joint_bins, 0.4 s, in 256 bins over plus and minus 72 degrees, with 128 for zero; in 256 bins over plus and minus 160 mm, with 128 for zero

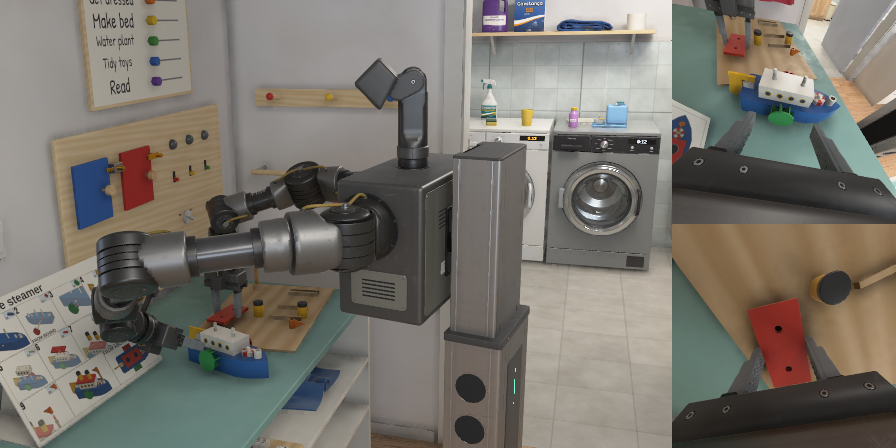R joints 87 1 -117 42 -69 18 42, 659 -145 35, 0 0 -100, -100 -5 0, 57. L joints 90 44 -126 89 -11 43 -125, 530 181 102, -13 -84 -53, -99 15 0, 76. Torso joints 637. Base. Camera -526 1385 792, 46 -85 -26, -88 -48 -2

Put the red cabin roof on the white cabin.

144 129 129 157 125 131 116 109 128 128 128 128 128 128 128 177 128 128 128 128
